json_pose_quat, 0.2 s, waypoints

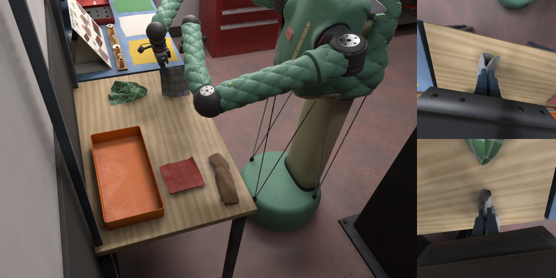R 675 -243 969, -11 11 -99, -1 -99 -11, 5. L 562 -248 983, 11 8 -99, -1 100 8, 4. Base. Camera 967 1176 2011, -25 -65 -72, -95 31 5
{"right": {"position": [0.675, -0.243, 0.969], "rotation": [0.056, -0.997, 0.002, 0.054], "gripper": 0.005}, "left": {"position": [0.562, -0.248, 0.983], "rotation": [0.055, -0.003, 0.998, 0.041], "gripper": 0.004}, "base": [0.000, 0.000, 0.000]}

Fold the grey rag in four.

{"right": {"position": [0.676, -0.256, 0.961], "rotation": [0.074, -0.996, 0.006, 0.057], "gripper": 0.000}, "left": {"position": [0.562, -0.262, 0.974], "rotation": [0.059, -0.002, 0.997, 0.053], "gripper": 0.000}}
